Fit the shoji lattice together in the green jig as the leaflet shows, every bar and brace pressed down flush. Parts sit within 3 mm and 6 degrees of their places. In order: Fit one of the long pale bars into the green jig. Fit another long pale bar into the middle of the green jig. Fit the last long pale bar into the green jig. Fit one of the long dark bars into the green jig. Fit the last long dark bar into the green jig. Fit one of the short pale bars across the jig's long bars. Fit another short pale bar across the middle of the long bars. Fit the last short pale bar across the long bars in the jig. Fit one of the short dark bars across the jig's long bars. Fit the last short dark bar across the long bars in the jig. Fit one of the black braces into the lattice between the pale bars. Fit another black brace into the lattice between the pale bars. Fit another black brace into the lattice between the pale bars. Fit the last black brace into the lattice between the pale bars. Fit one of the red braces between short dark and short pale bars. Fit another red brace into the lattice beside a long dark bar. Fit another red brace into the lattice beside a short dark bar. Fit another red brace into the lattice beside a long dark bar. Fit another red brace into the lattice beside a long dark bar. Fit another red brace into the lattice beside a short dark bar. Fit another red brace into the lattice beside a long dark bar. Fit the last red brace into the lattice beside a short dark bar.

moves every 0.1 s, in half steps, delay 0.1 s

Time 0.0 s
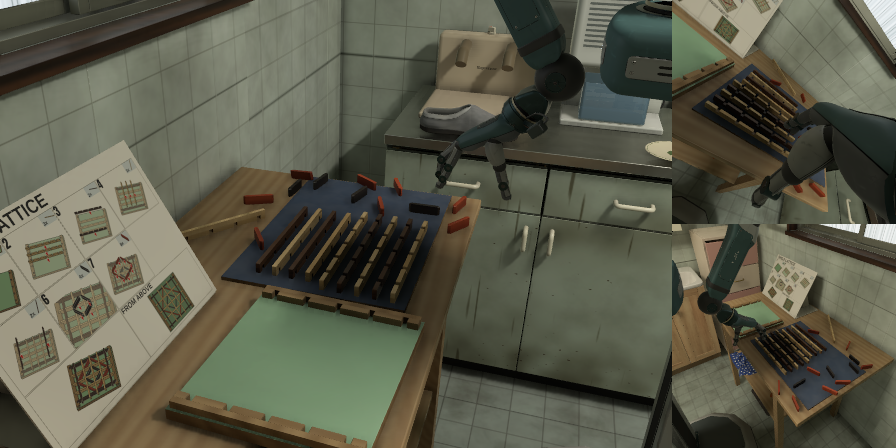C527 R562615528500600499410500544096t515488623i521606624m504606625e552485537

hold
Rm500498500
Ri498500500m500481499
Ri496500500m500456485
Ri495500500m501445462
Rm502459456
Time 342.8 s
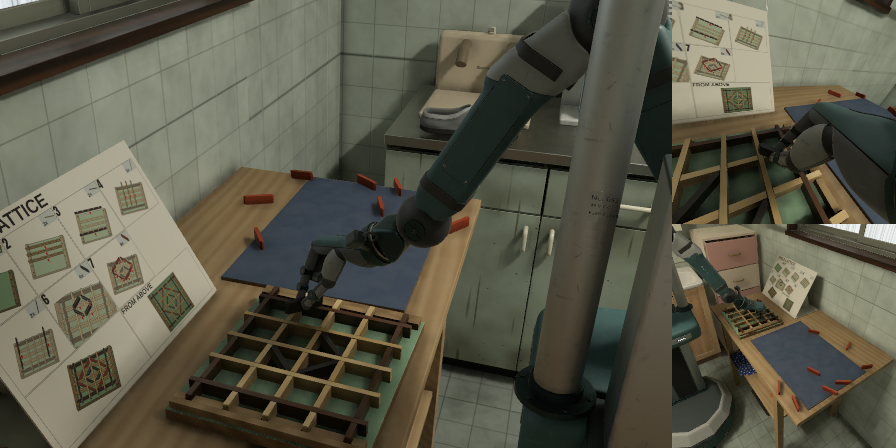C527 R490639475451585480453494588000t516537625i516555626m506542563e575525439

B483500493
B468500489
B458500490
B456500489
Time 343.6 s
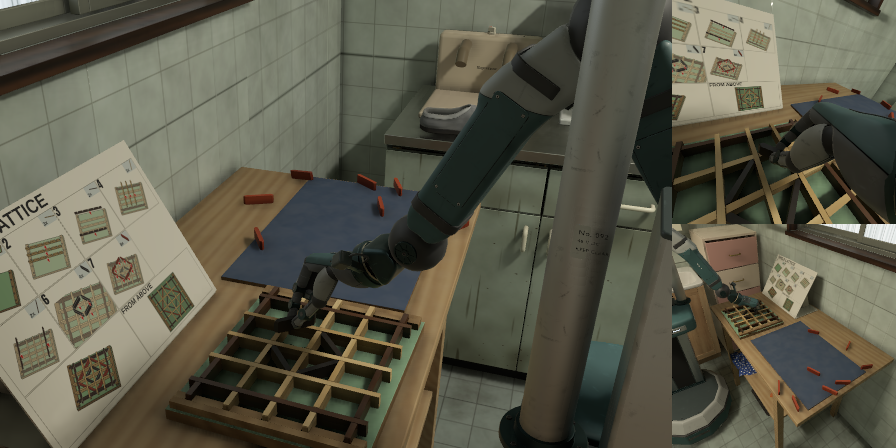C527 R487639462450585483458493591000t516537625i516555626m506542563e570525420

hold
hold
hold
hold
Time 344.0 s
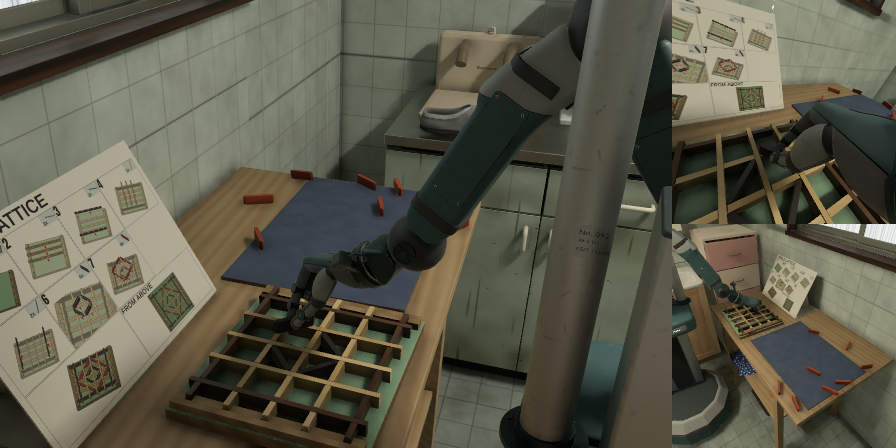C527 R487639462450585483459494591000t516537625i516555626m506542563e570525420

hold
hold
B500500500
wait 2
R502506501
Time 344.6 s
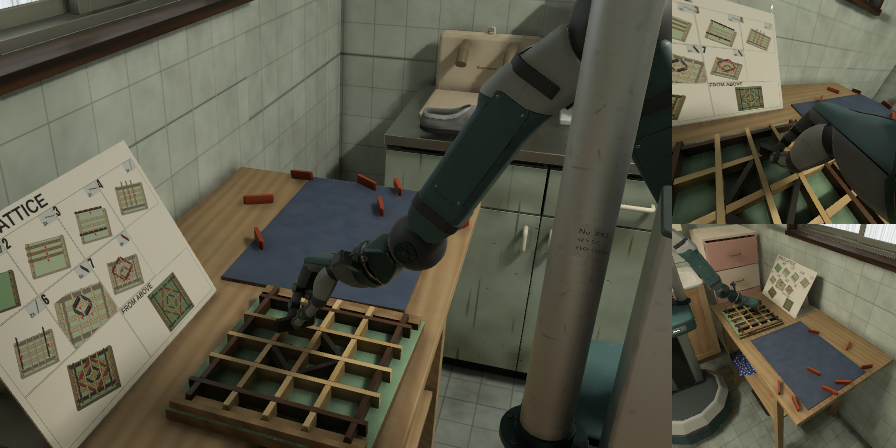C527 R487639462450585483459494591000t516537625i516555626m506542563e570525420

R503510502497502500500
R502512501
R502510501499502502500
hold
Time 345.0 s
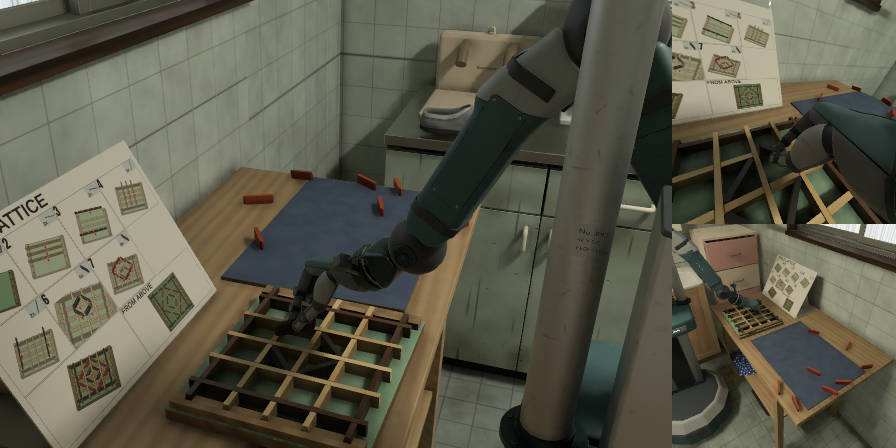C527 R488641463449584483460494591000t516537625i516555626m506542563e569526421

hold
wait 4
R501502498
R501504498
R500504500
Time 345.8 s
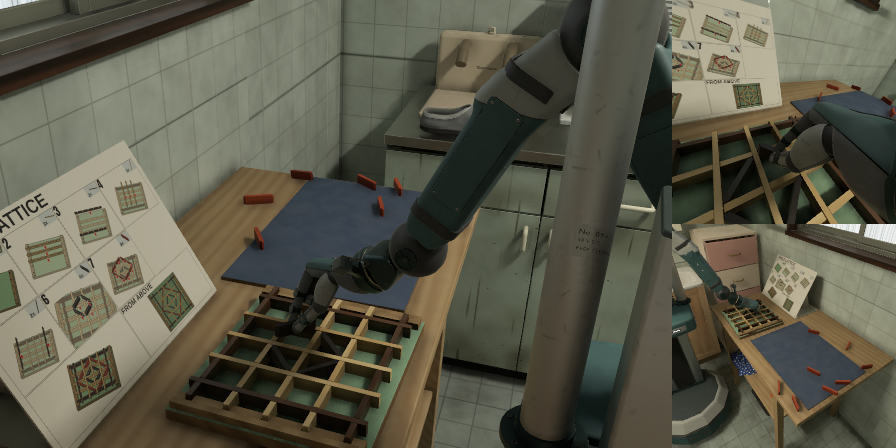C527 R488642463449584483460494592000t516537625i516555626m506542563e568526422

R500504500
R502506501
hold
hold
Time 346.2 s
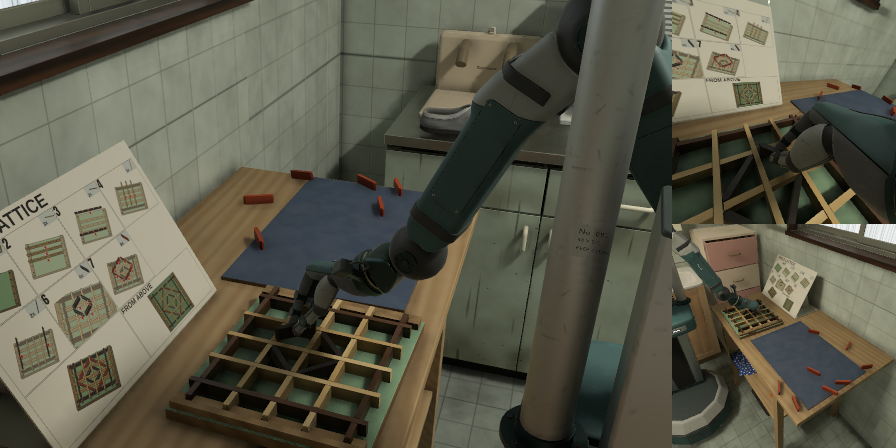C527 R488643463449584483460494592000t516537625i516555626m506542563e567527422

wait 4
R500506500
R500512500
R500516500
R500518500
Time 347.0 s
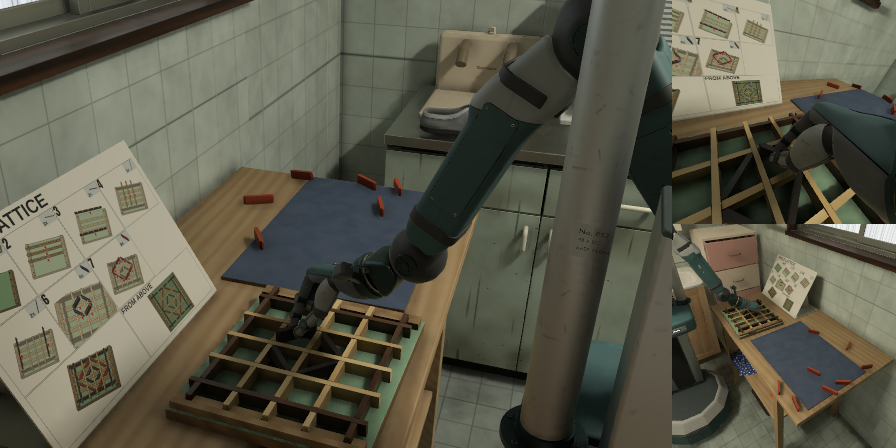C527 R488645463449584483460494592000t516537625i516555626m506542563e566528423

R498516499
R498514499
hold
hold
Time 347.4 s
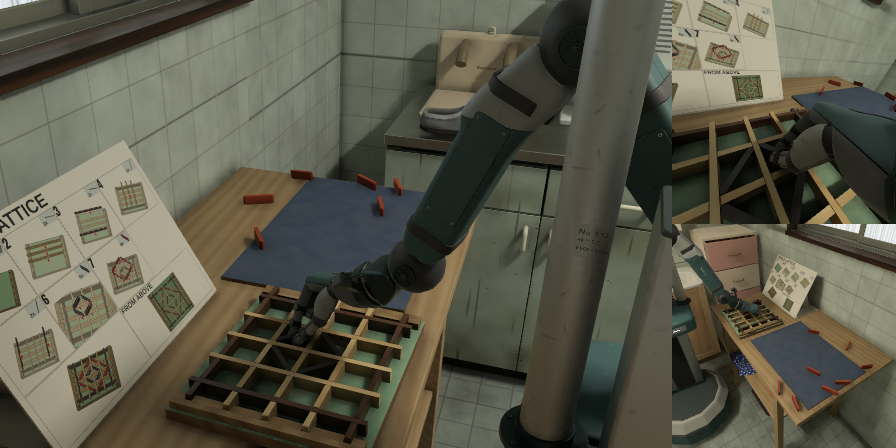C527 R488648463449584483460494592000t516537625i516555626m506542563e564529424

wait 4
Rt500505498i501495498m500499500
Rt500499500i500499500m500500501
Rt500498500i500502500m500501500
Rt500496500i499504500m500501500
Rt500494500i499507500m500500502
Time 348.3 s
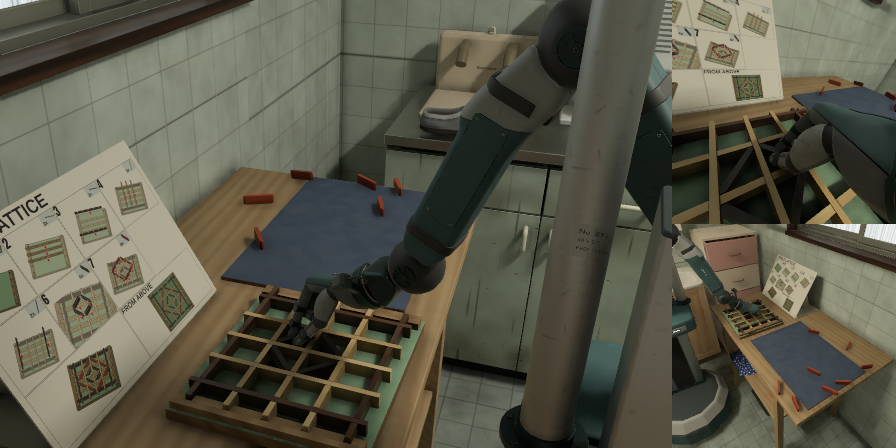C527 R488648463449584483460494592000t516536625i516557626m506542564e564530424

Ri499506500m500500506
Rt500498500
Ri500501500
Rm500502504
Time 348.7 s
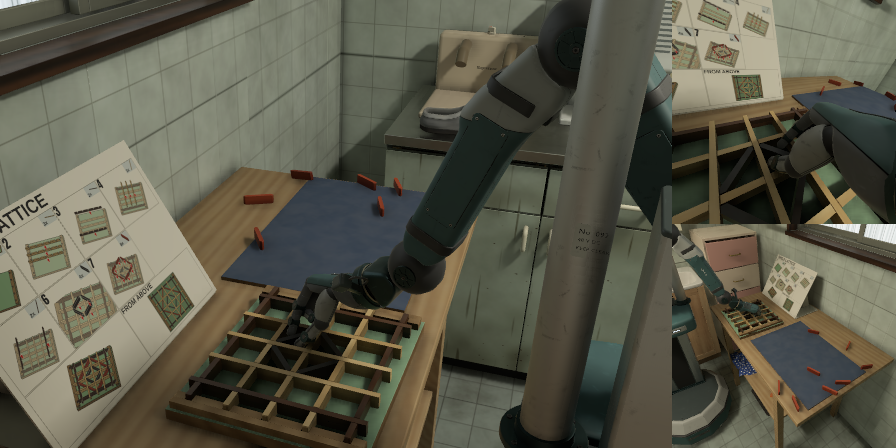C527 R488648463449584483460494592007t515531625i515563626m506542568e564530424

Rm500502504
hold
Rm500500502
R501494498m500500502
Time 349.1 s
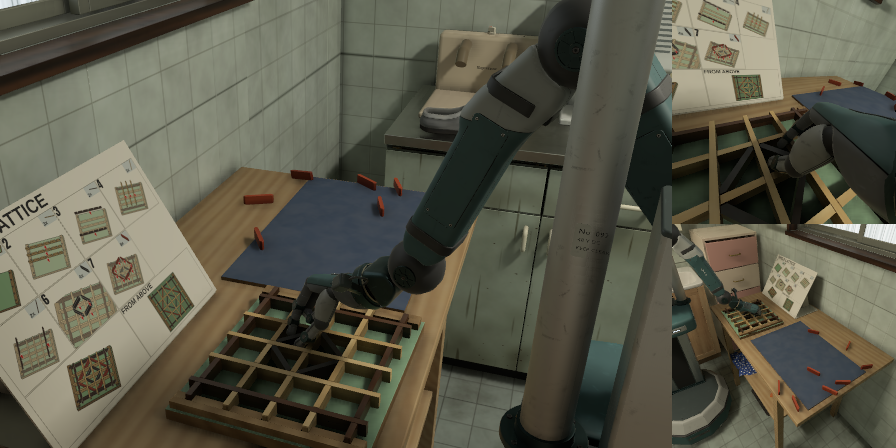C527 R488648463449584483460494592007t515531625i515563626m506544572e564530424

R501486498
R500470500
R499454502
R489452507507494495500
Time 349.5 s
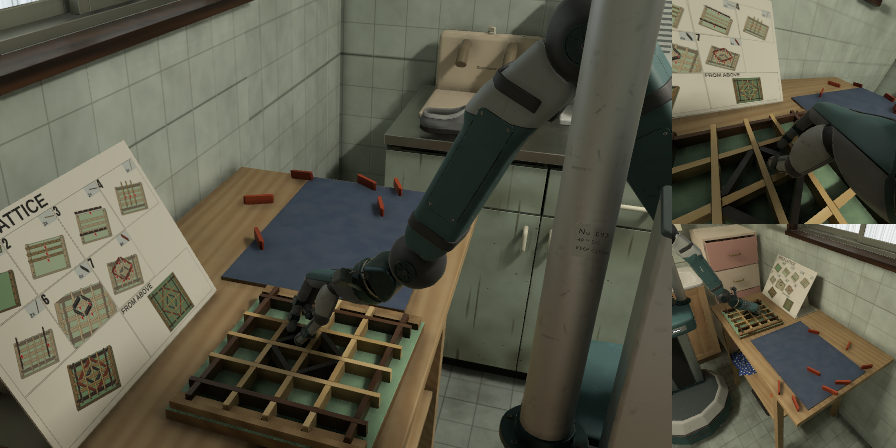C527 R488643463449584483460494592007t515531625i515563626m506544574e568526422

R473466515514484488500
R461484517520478485500
R457494519522476485500
R460498519522476485500
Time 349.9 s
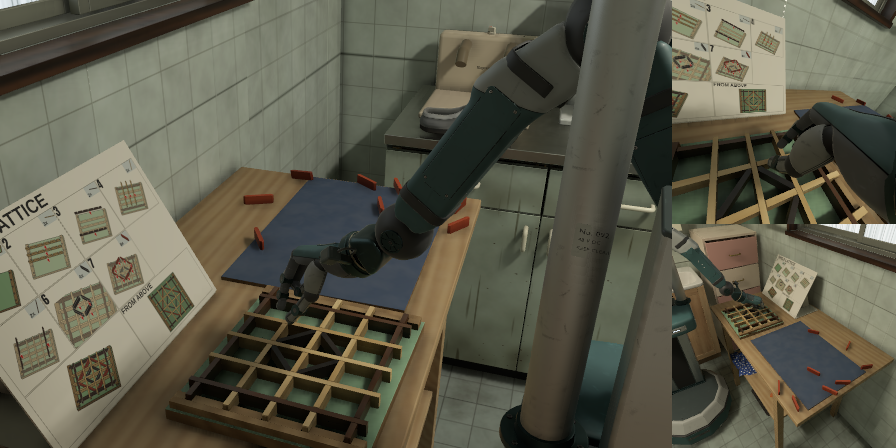C527 R482637466458590487449489585007t515531625i515563626m506544574e567526421

R460498519521476486500
R460498519521476486500
R458498521521476486500
R458498521521476486500
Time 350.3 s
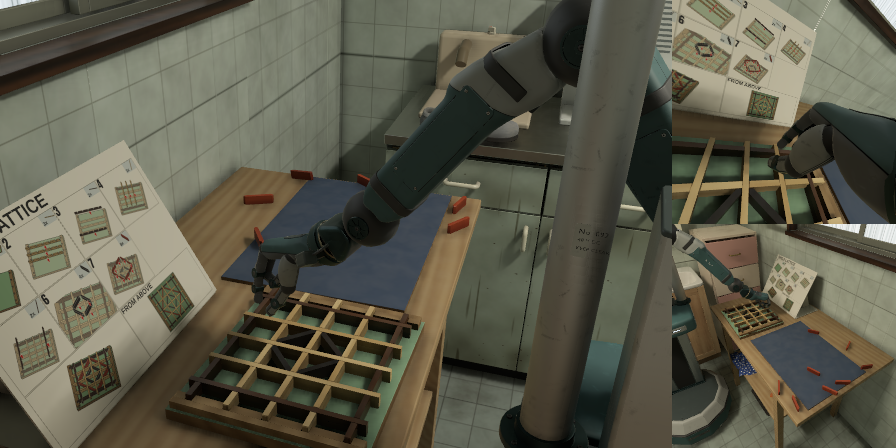C527 R474637470469595494434483574007t515531625i515563626m506544574e564529423

R460498519521476486500
R460498519523474487500
R461500517523474487500
R462500519521476486500
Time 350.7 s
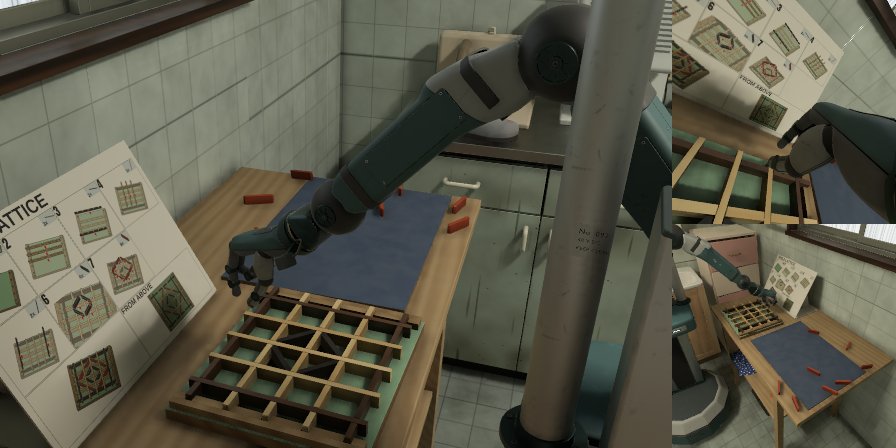C527 R465637475481598506418481555007t515531625i515563626m506544574e558535426

R462498519520476488500
R469500514517480491500
R478500508512486494500
R488498506507492498500
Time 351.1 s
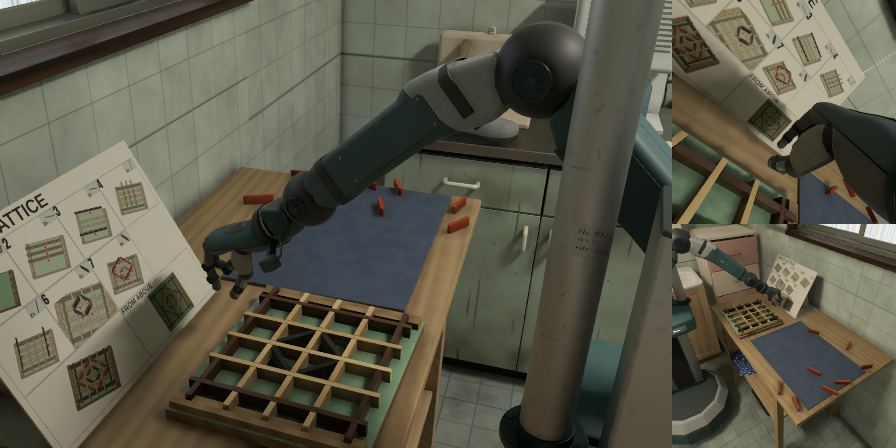C527 R458637479488598516410482539007t515531625i515563626m506544574e554538427

hold
R500500500500500500500
hold
hold
B503500500
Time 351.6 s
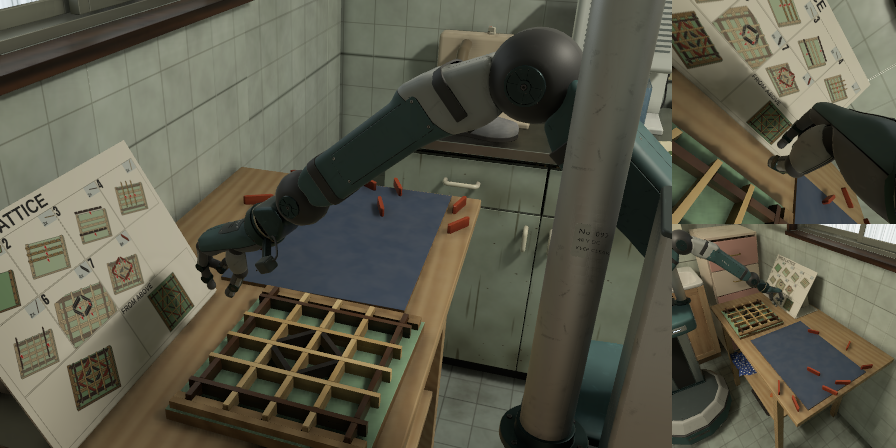C527 R457637480489598519408482536007t515531625i515563626m506544574e553539427

B510500501
B522500503
B533500504
B543500505
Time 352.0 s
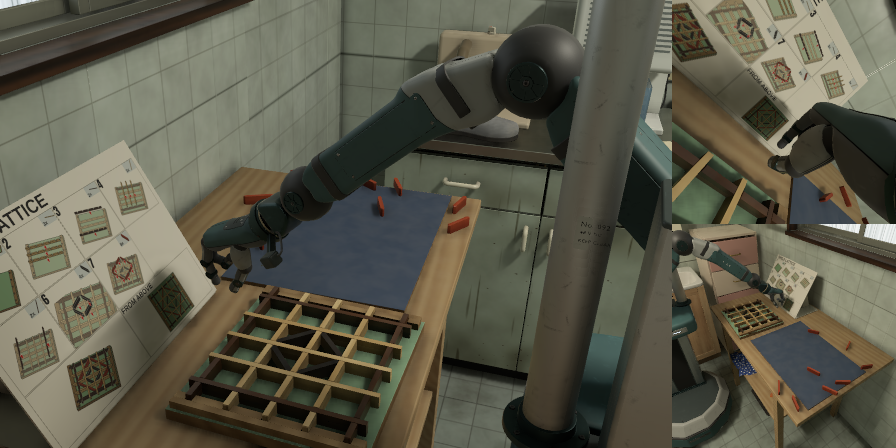C527 R460637487488598519408482535007t515531625i515563626m506544574e556539435

B552500507
B559500508
B563501508
B566501508
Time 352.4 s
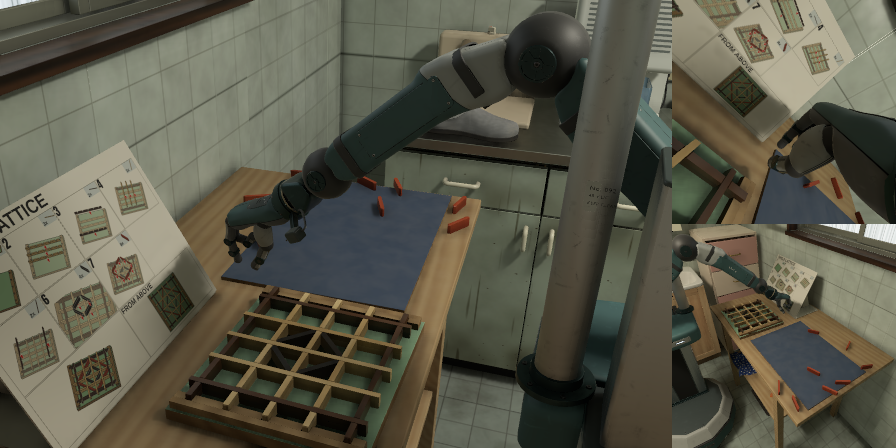C527 R467637506488598519407482533007t515531625i515563626m506544574e564539457

B567500507
B565500507
B561501508
B554501508
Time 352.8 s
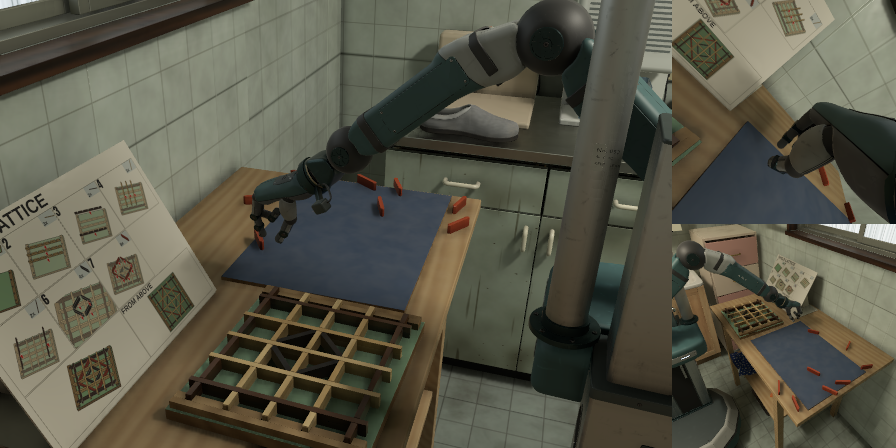C527 R474637527488598518407482532007t515531625i515563626m506544574e571539476

B547500505
B538500503
B527500503
B516500502
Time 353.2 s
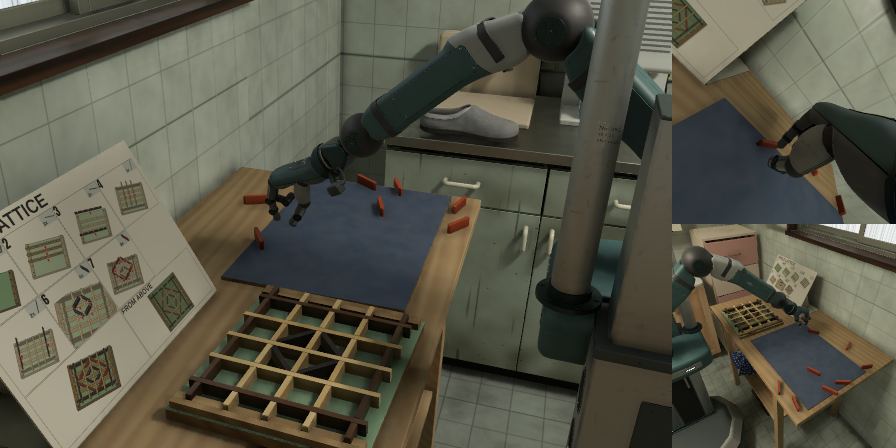C527 R479637542487598518406482530007t515531625i515563626m506544574e578539495

hold
hold
hold
hold
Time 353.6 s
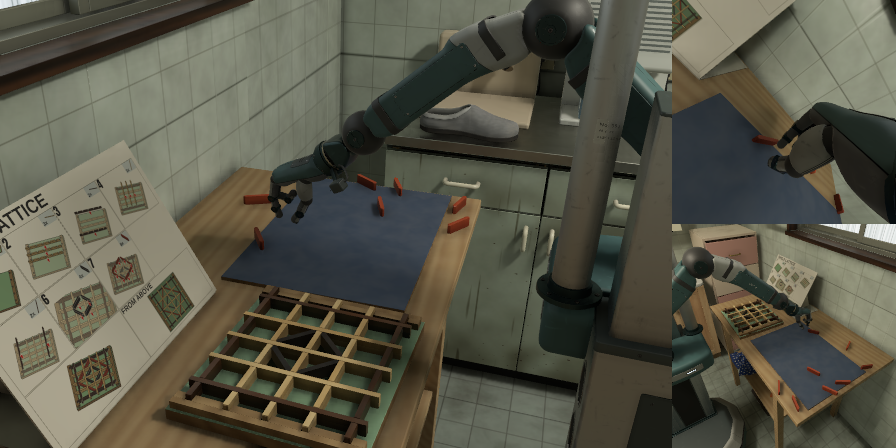C527 R479637544487598518406482530007t515531625i515563626m506544574e579539498

hold
hold
R493500502504496498500
R483500505508490496500
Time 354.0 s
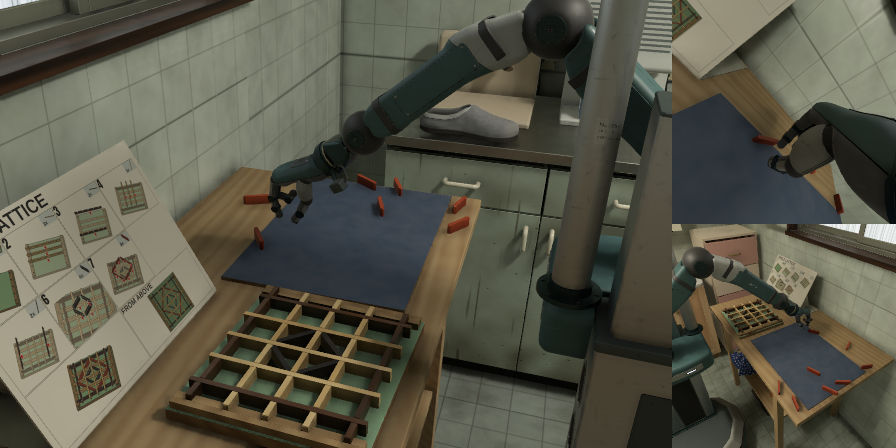C527 R479637544487597518406482529007t515531625i515563626m506544574e579539498

R474500507513484493500
R468500508517480491500
R465500508517480491500
R464500510517480491500
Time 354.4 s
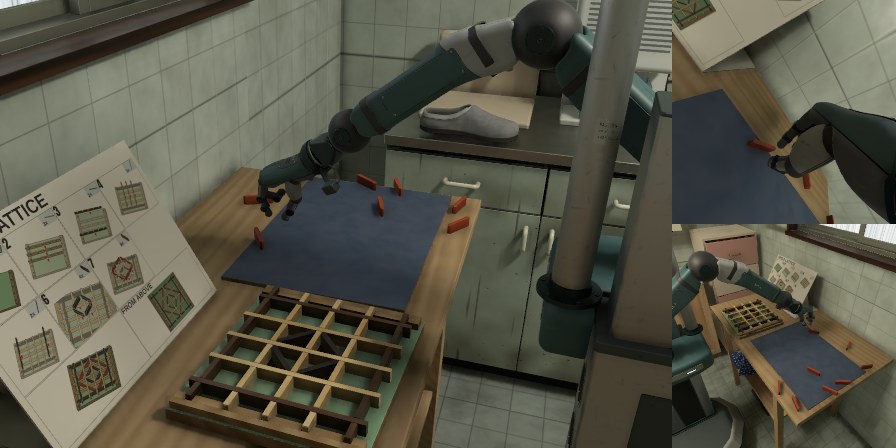C527 R472637547491595529402486514007t515531625i515563626m506544574e574544499

R467500510519478489500
R470500509517480491500
R475500506512486494500
R485500503508490496500
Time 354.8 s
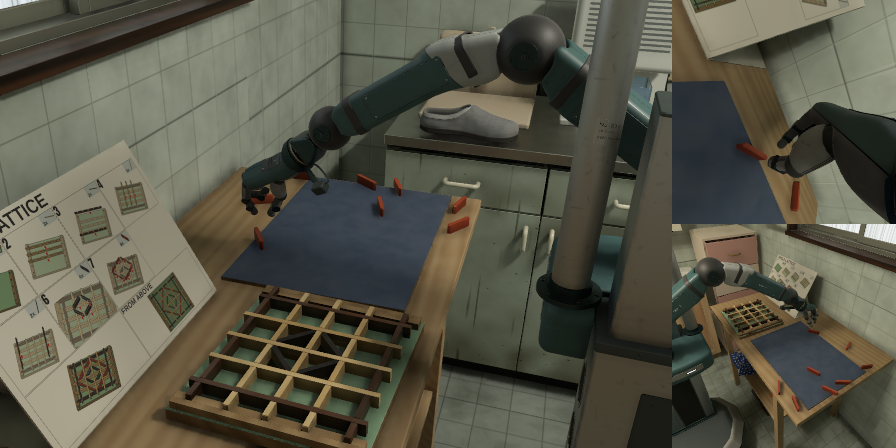C527 R466637549492592538400492499007t515531625i515563626m506544574e570550500

R494500501
hold
R500498500
hold
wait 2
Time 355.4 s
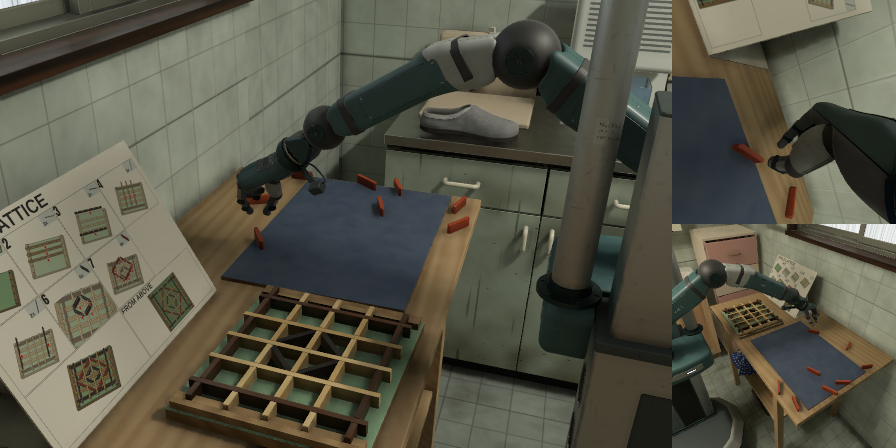C527 R465637549493591540400493497007t515531625i515563626m506544574e570551500

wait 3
R500520500
R500540500
R500552500
R501552498
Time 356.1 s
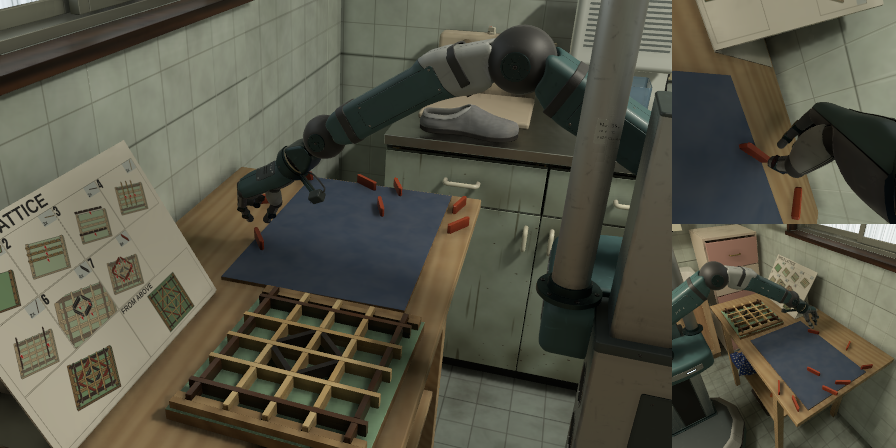C527 R465644549493591540400493497007t515531625i515563626m506544574e568554501

R501538498
R500522500
R500510500
hold
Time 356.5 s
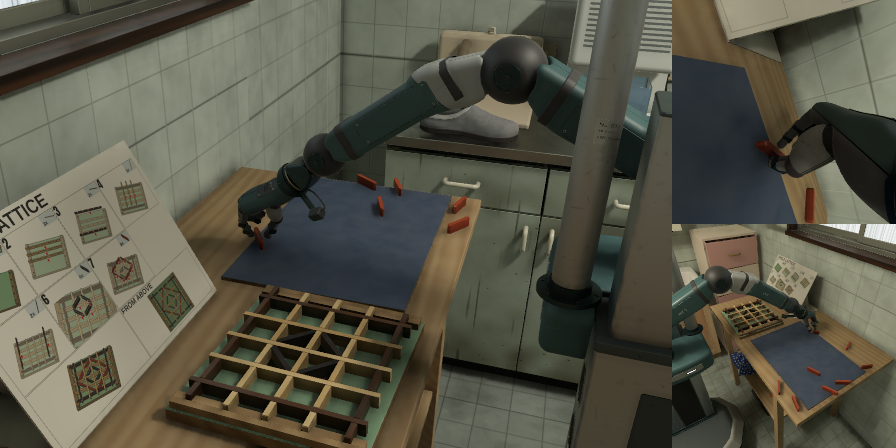C527 R465650549493591540400493497007t515531625i515563626m506544574e566557502

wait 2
Rt500506500i501494500
hold
Rt500506500i501493500
Rt499506500i500493500
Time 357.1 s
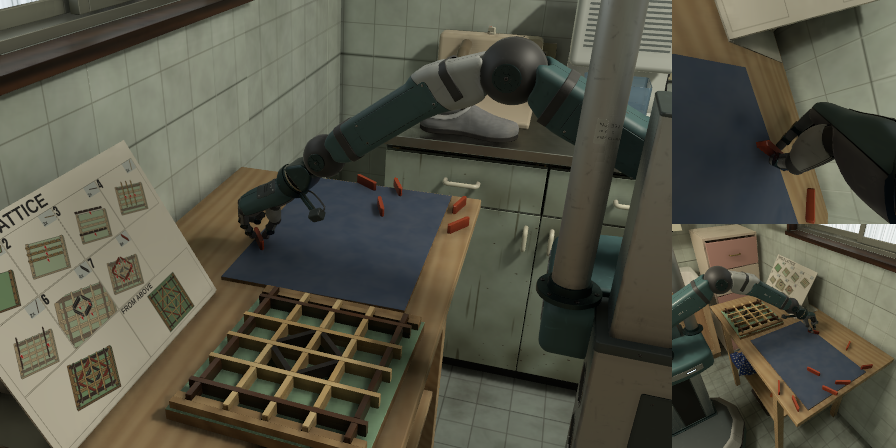C527 R465650549492591540400493497000t516536625i516558626m506544574e566557502

Rt500501499i500496499
Rt501505498i501494498m500500499
Rt502509496i502491496m500500497
Rt501512496i502490496
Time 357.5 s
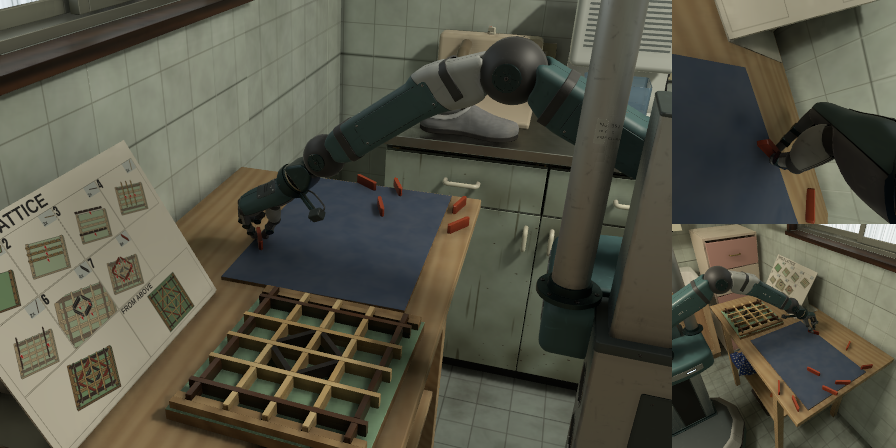C527 R465650549492591540400493497000t516537624i516556626m506544573e566557502

R500494500m500500497
R500486500m500500497
R501468498m500500497
R501448498m500500497
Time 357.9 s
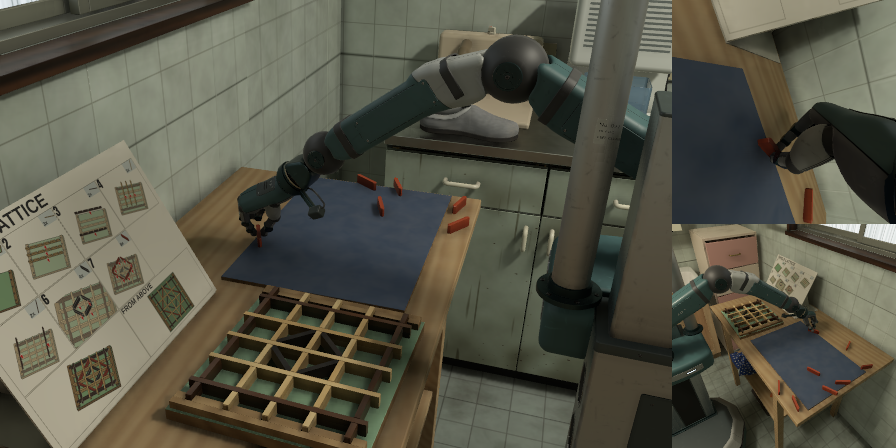C527 R465647549492591540400493497000t516538624i517556626m506544569e567555501

R515442484
R538450458500498500500m500500497
R556464435498496499500
R568482424498494499500m500500497
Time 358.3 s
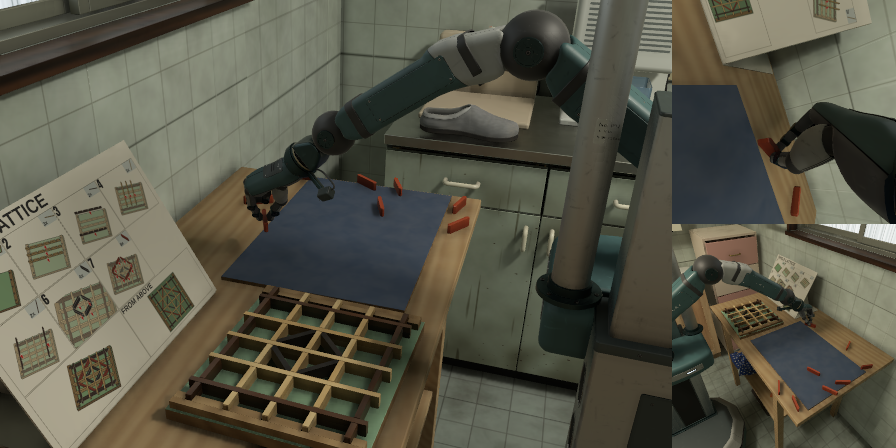C527 R472636541491592539400493495000t516538624i517556626m506544566e574543496

R572496419497494500500
R573500417496494499500m500501497
R573502417497492498500
R573502417497492498500
